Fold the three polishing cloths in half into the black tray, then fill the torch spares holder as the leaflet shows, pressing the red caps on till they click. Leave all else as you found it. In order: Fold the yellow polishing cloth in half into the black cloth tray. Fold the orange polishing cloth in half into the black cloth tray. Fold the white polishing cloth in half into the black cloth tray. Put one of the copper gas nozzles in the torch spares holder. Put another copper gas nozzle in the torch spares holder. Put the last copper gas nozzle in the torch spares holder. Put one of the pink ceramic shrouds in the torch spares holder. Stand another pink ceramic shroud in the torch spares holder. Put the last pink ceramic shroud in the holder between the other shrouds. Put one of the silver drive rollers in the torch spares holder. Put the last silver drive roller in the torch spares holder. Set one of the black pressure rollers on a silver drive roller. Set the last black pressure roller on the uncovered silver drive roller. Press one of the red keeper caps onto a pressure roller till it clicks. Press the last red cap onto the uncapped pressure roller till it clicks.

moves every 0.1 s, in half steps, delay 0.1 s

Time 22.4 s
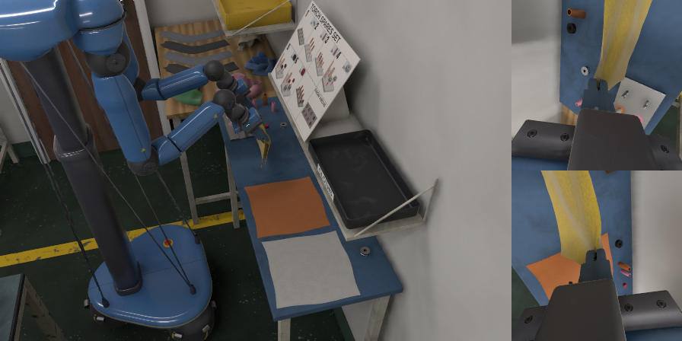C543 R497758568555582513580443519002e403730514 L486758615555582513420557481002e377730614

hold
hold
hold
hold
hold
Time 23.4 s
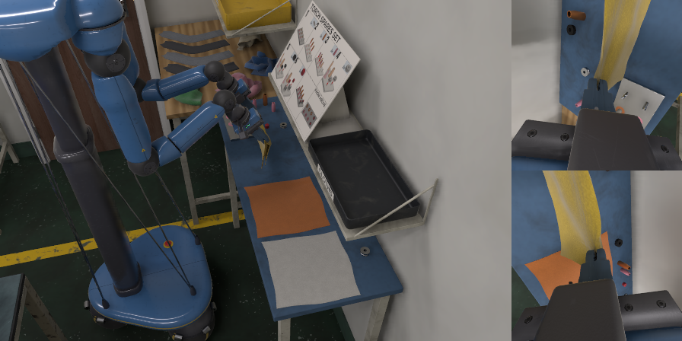C543 R498758567555582513580443519002e403730512 L486758614555582513420557480002e377730612

B499469500
B499463500
B498458500
B498453500
B498450500
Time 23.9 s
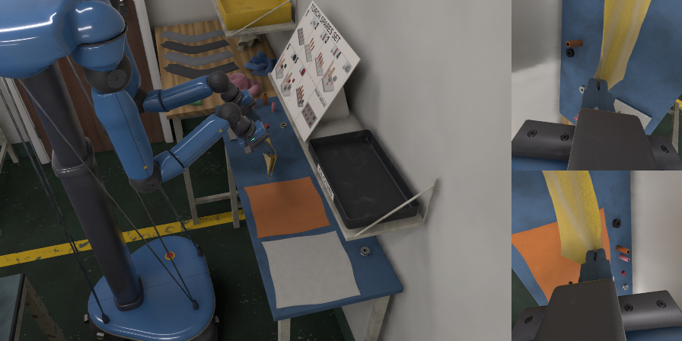C543 R503758547555582513580443519002e408730495 L492758594555582513420557481002e381730595

B498447500
B497445500
B497443500
B498443500
B498443500
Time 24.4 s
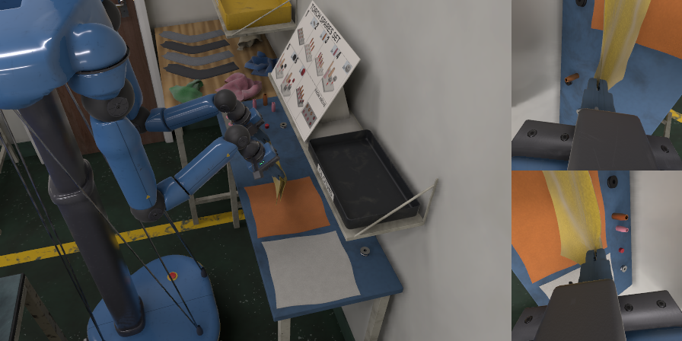C543 R510758517555582513580443519002e415730466 L499758564555582513420557481002e388730566

B498445500
B498448500
B498451500
B498455500
B498460500
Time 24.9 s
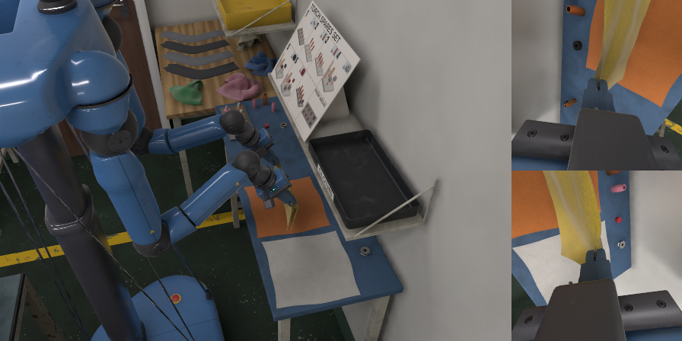C543 R517758489555582514580443519002e422730437 L506758536555582513420557481002e396730537

B498466499
B499471499
B499478500
B499485501
B500492500
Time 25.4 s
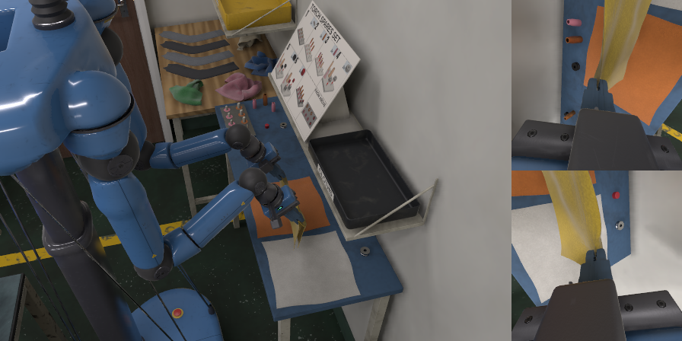C543 R521758472555582514580443519002e427730419 L510758520555582513420557481002e400730520

hold
hold
hold
hold
hold
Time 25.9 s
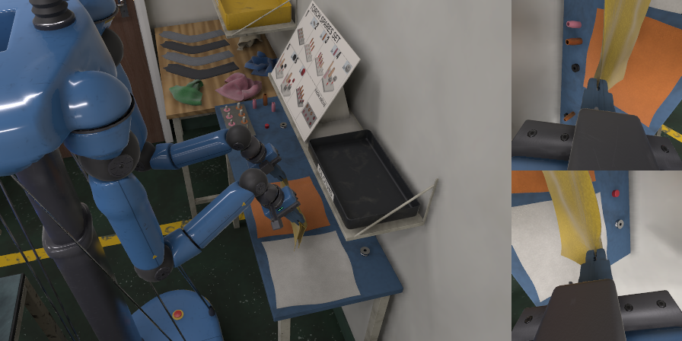C543 R522758472555582513580443519002e427730418 L510758520555582513420557481002e401730518

hold
R500484498502500496500 L500484498502500496500
R502466498502500492500 L502468498502500492500
R504450498502502488500 L504450498502500488500
R504438496502502484500 L504438496504500484500
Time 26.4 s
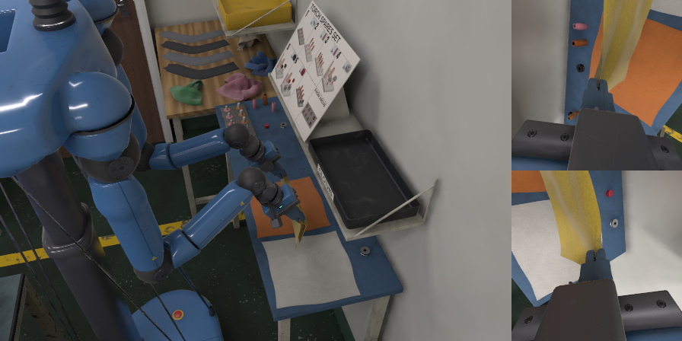C543 R522753471558580514578440518002e427730417 L511753519558580514422560481002e401730518

R504432492504500484500 L506432494504502484500
R506432490504500484500 L506432492504502484500
R506432490504502486500 L508432490504500486500
R506432490504502486500 L508432490504500486500
R508432490502500488500 L508432492504500488500
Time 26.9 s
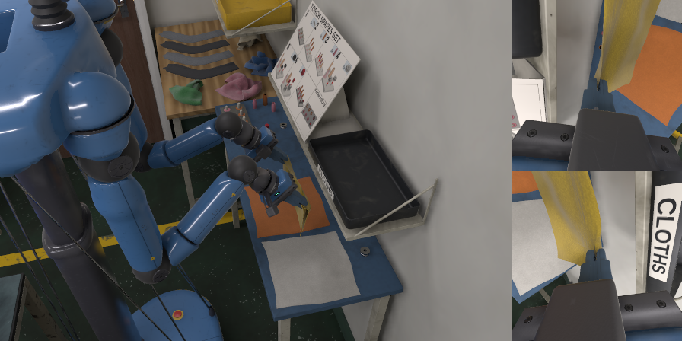C543 R523735469569570516569429515002e426731417 L512735516569570516432571484002e401730517

R508434490502500490500 L508434492504500490500
R506434490502500490500 L508436490502500490500
R508434488502500490500 L510434488502500492500
R510432486502502492500 L510432486502500494500
R514430486502502494500 L514430486502500492500
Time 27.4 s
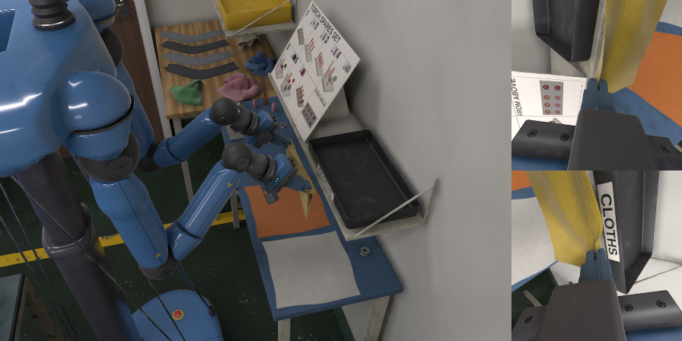C543 R525717466576563517561422514002e430730419 L515716514575563517438577486002e408729516

R516432486500500494500 L518432488502500492500
R520432486500500494500 L520432486502500494500
R522434486502500494500 L522434484500500496500
R524436484 L524436486500500496500
R526444484500500496500 L526444484502500496500
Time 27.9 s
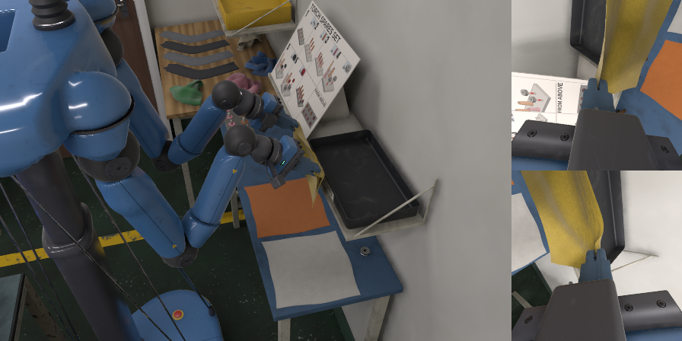C543 R530698462579559518557419513002e442728426 L520698510579559518443581487002e422725511

R528450484 L528450484
R534456484 L532456484500500500500
R542462486500500502500 L540462486498500502500
R552468485498500506500 L552468487498500506500
R560474487498502510500 L562472489498500508500
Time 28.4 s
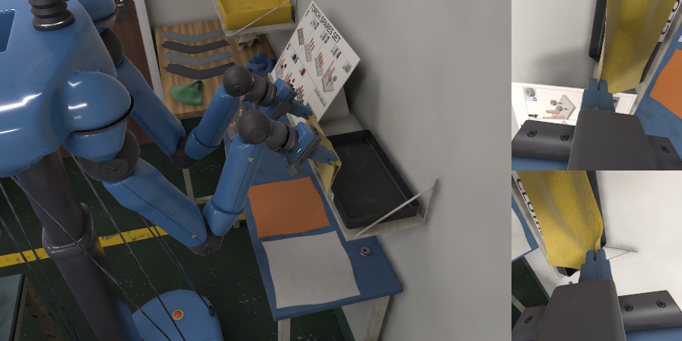C543 R540685458579559518557419513002e458722431 L529685505579559518442581487002e438718506

R564482493498502510500 L564482493498500510500
R564490497498500510500 L562492497498500510500
R560496501498500510500 L560496499498500510500
R558500501498500510500 L558500503496500510500
R560504505496500510500 L558504505496502510500
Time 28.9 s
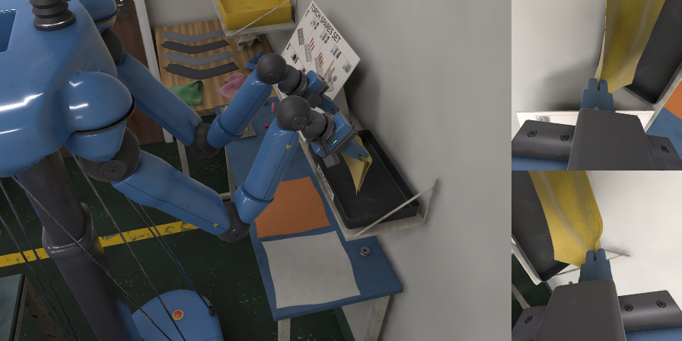C543 R558682457572567516566426514002e475712433 L547682504572567517435574485002e454706505

R562506505496500510500 L560506507498502510500
R562508509498500512500 L564508509498500512500
R560510511498500512500 L562510511496500512500
R546510510498500510500 L546510510496500510500
R530508508498500506500 L528508508498500506500
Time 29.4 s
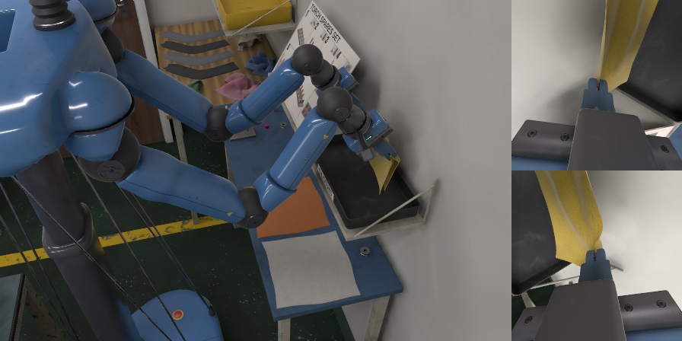C543 R574685459564575515574434516002e486702435 L564684506564575515427566484002e465694507

R512502504 L512504504
hold
hold
hold
hold
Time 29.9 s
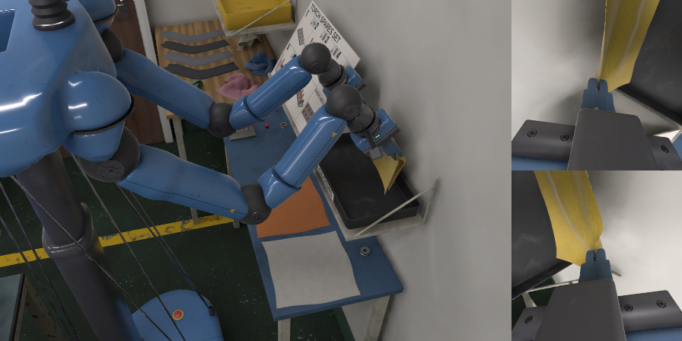C543 R577685460563576514574435517002e489700435 L566685507563576514426565483002e468690507

hold
hold
hold
hold
hold
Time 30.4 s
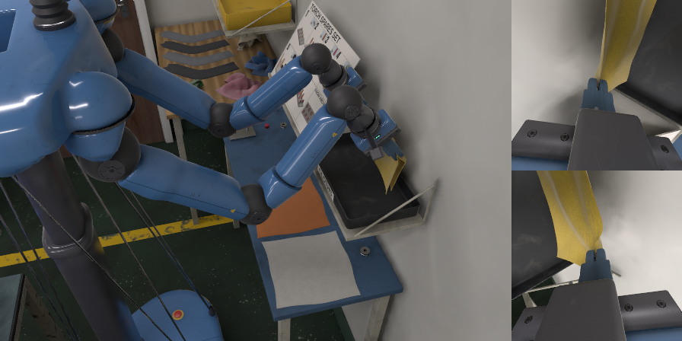C543 R577686460563576514575435517002e489700435 L567685507563576514425565483002e468691507

hold
hold
R506502500500500502500 L506502502500500502500
R512506502 L512506502
R518512502 L518512502
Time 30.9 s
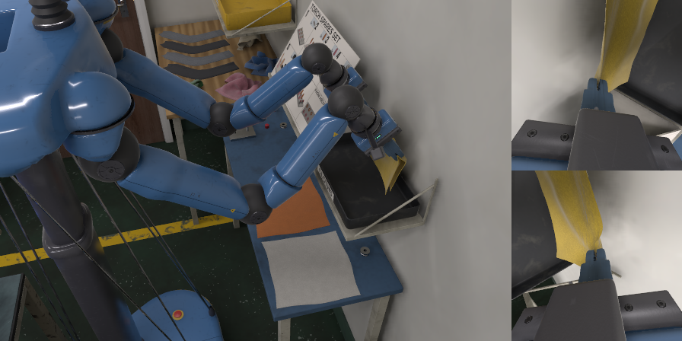C543 R578686460562577514575436517002e489699435 L567686507562577514425564483002e468690508

R520516502500500502500 L520516504500500502500
R518516502 L518518504
R514520502498500502500 L514520504498500502500
R510524502498500502500 L508522502498500502500
R504524502500500504500 L504524502500500504500
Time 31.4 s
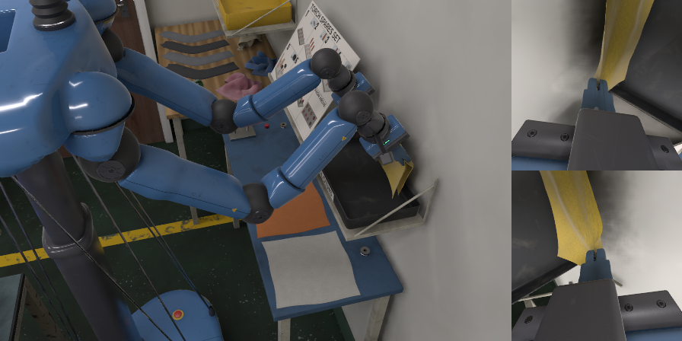C543 R583691460561578514576438517002e490699435 L572691508561578514424563483002e469688508

R498522500 L498524500500500504500
R492520498498500502500 L492520498
R482518496498500502500 L482518496500500502500
R474516494500500504500 L476516494500500504500
R474516494 L474516494
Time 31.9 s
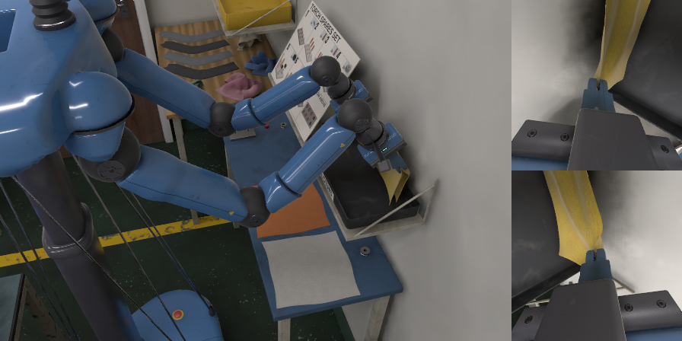C543 R581697460559580513578440518002e488701434 L570697507559580514422560483002e468691508

R478516494498500502500 L476516494498500502500
R480518494498500504500 L478518494498500504500
R480518494 L480518496
R480518496 L480520496500500502500
R480520496500500502500 L480520496500500502500
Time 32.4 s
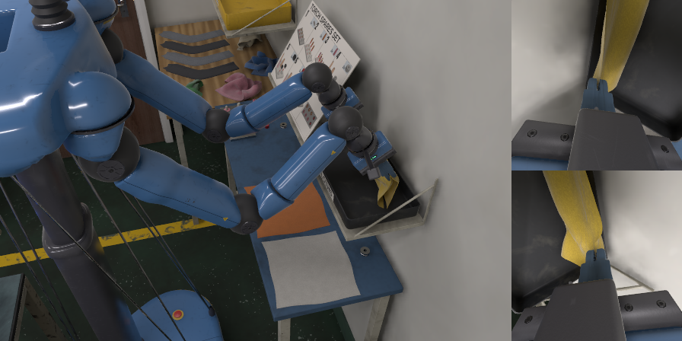C543 R575702458557581513579442518002e484706433 L564702506557581513421558482002e464696508

R480520494 L480518494
R480518494498500504500 L480518494500500504500
R480518494 L480520496
R480518496 L480520496
R480520496500502502500 L480518496498500502500
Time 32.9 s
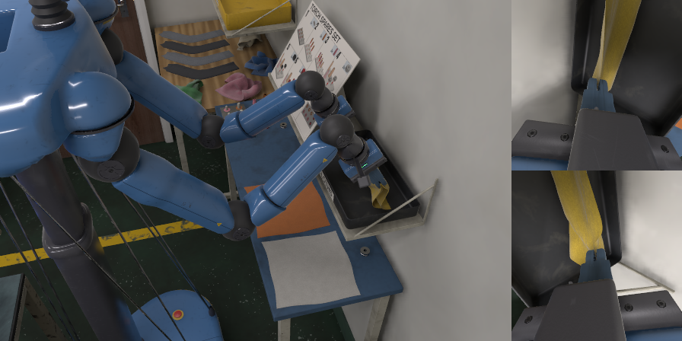C543 R569707457555582512580443519002e479710432 L559708505555582513420557482002e460701508

R480518494500502504500 L480518496498500504500
R480518494 L480518496
R480518494500500502500 L480520494500500502500
R480520496498500502500 L480518494
R480518496498500502500 L480518496500500502500
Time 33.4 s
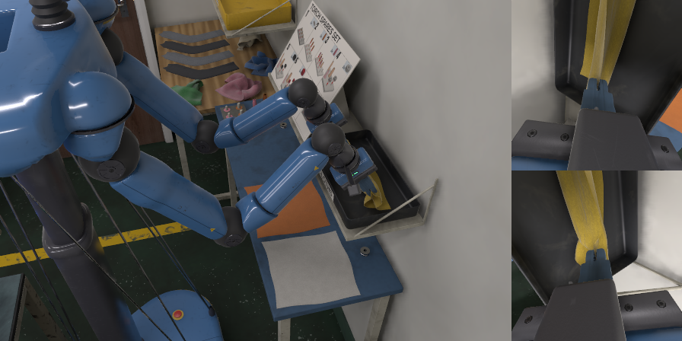C543 R564713456554584512582445518002e474714430 L553713503554584512418555482002e455705508

R480520494 L480518496500500504500
R480518494500500502500 L480518494
R480518494500500504500 L480518494
R480518496 L480518496500500502500
R484514496 L484514496
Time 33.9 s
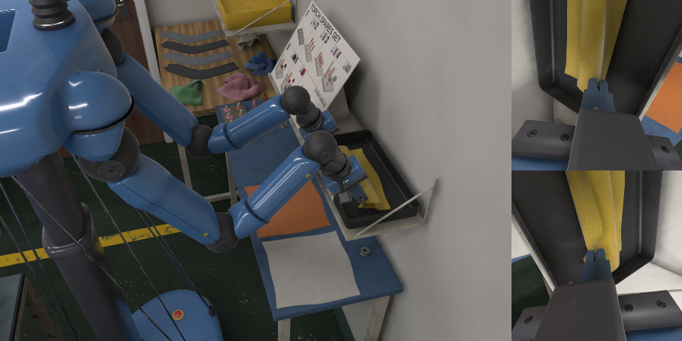C543 R559718455552585512583447518002e469717429 L548718502552585512417553482002e450709508

R490508498 L490508498
L494504500
R498502500
hold
hold
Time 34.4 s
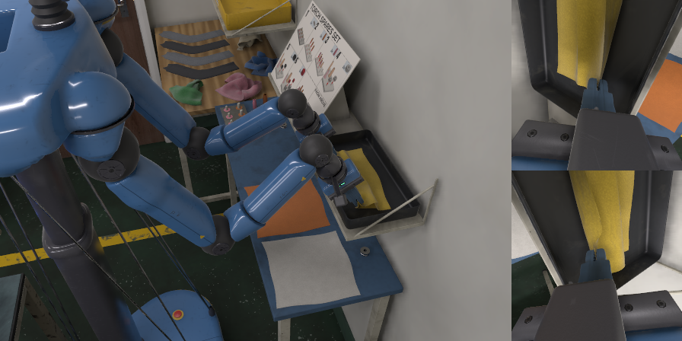C543 R557720454552585512583447518002e466719428 L546720502552585512417553482002e448711508

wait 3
R498498500
hold
hold
L498498502
hold
R498498500500500502500 L498500500498498502500
R496498500498500504500 L496500500498498504500
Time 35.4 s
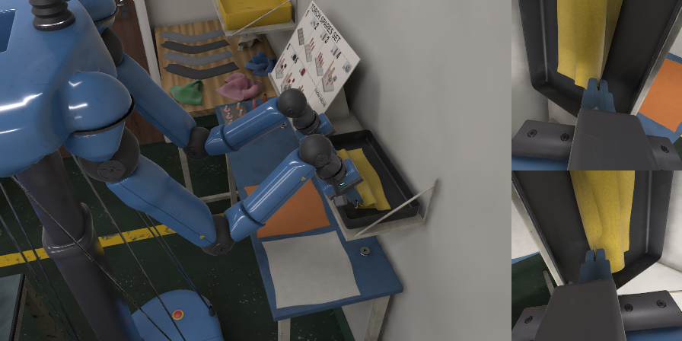C543 R556720454551585512583447518002e466719428 L546720502551585512417553482002e448711508

R492498498498500506500 L494498498498500506500
R488498498498500510500 L492496498498500510500
R486496496498500512500 L490496498498500512500
R486496496496500512500 L490496498498500512500
R486496496496498512500 L490496498496500512500
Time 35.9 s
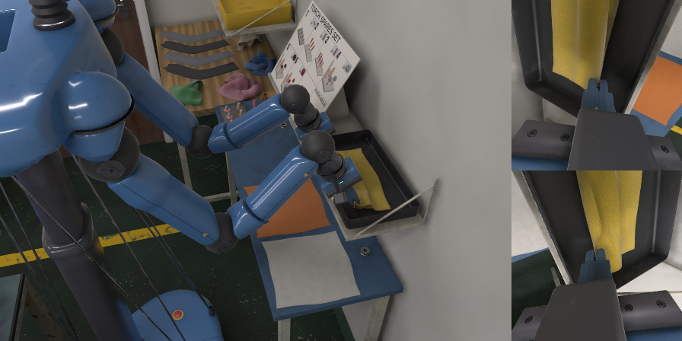C543 R554719454544589510587454519002e468718429 L544719502544589510413545480002e451709508

R484496498496498512500 L490496498496500512500
R486496498498500510500 L492496498498500510500
R492498498498500506500 L494498498498500506500
R496500498500500504500
L498498500500500502500
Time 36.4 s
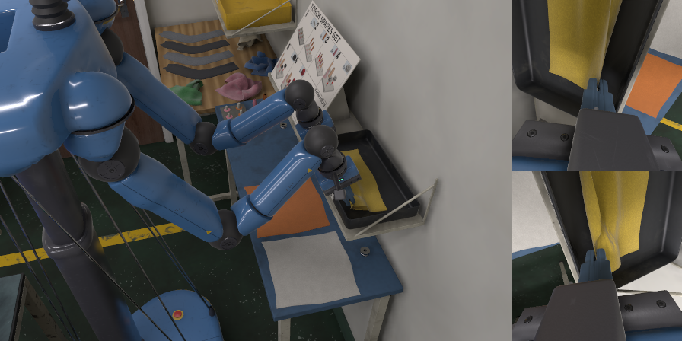C543 R551719453537593508590462521002e471716430 L542719501537593508410538479002e454707508

hold
hold
hold
hold
R502488500500500496500 L502490500500500496500
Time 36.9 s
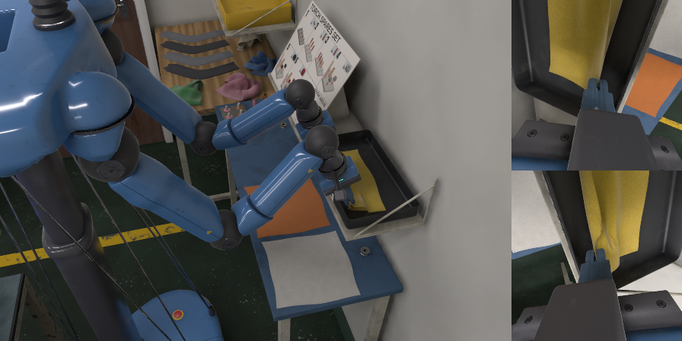C543 R550719453536593509590463521002e471716430 L542718501536593508409537479002e454706508

R506476502500500492500 L506478502502500492500
R512466504502502488500 L510466502504500488500
R516460504504502486500 L514460502504500486500
R520456504504500486500 L518458504504500484500
R522458504502500484500 L520458504504500484500
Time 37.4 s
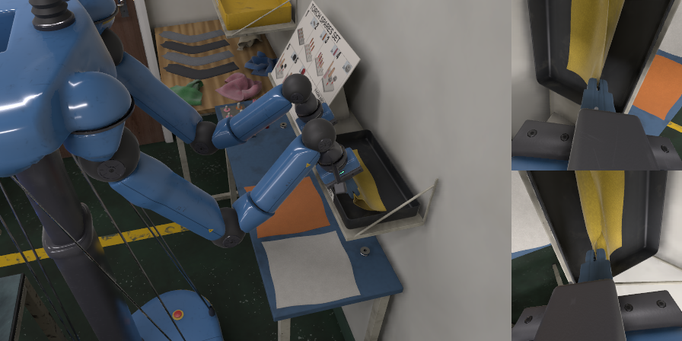C543 R554711454545589510587454519002e472715430 L545711502545589510414546480002e454706507

R524460504502500484500 L522460506504500486500
R526460506504500486500 L524460506504500486500
R528458506504500486500 L526460508504500486500
R530458506504500484500 L528458508504500484500
R534460508504500484500 L530460508504500484500
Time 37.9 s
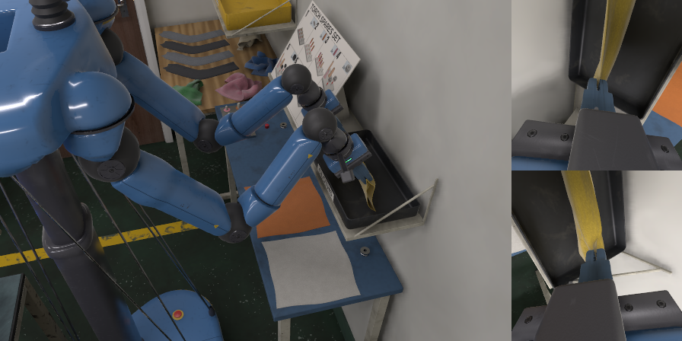C543 R561699455557581512579442518002e476712432 L551700503557581513421558482002e457703507

R534464508502500486500 L532464508504500486500
R536472508502500488500 L534472510502500488500
R536482508502500490500 L534482510502500490500
R538492508502500492500 L536492510502500492500
R540496508502500494500 L536496510502500494500
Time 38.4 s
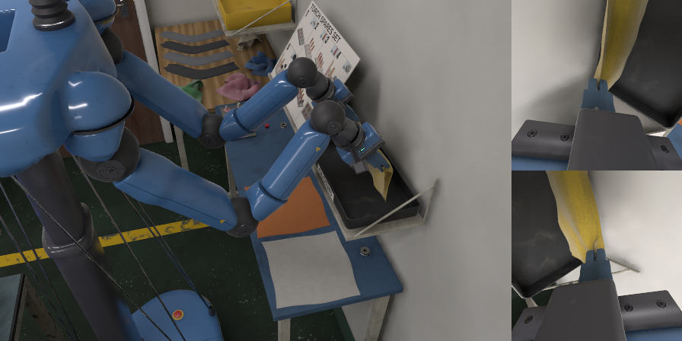C543 R571692458565574514572433517002e481708433 L561692505566574515428567484002e461699507

R540498508502500494500 L538498510502500494500
R542498508 L540498510
R542498510500502496500 L540498512500500496500
R542498510500502496500 L540498512500500496500
R534498508 L530500508
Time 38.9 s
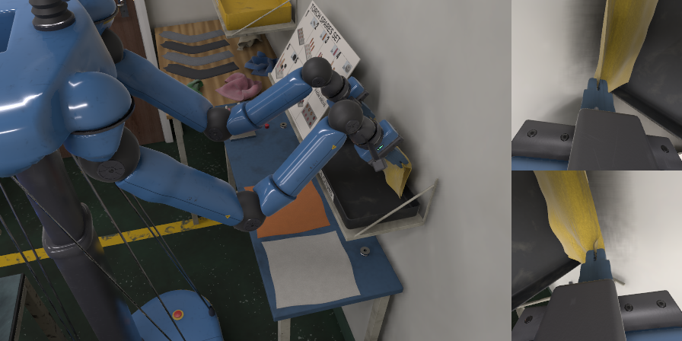C543 R583692460568571515570430516002e485704434 L572692508569571515431570484002e465695508

R522500504 L520498506
R510498502
L500498500
L498498500
hold
